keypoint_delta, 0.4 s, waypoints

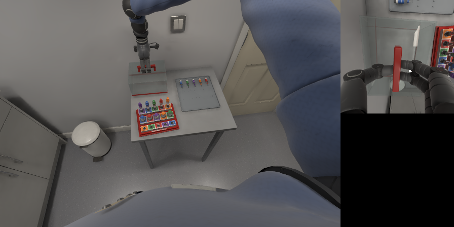R -143 668 747, 0 100 -1, 11 -1 -99, 10, tips 0 -18 158, 15 14 161, -15 14 160. Base. Head -8 57. Camera 1680, 0 84 54, 100 0 0

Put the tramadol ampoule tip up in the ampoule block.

R500509499500500492498500511t500514492i500487493m500488494 B500500500 E500499
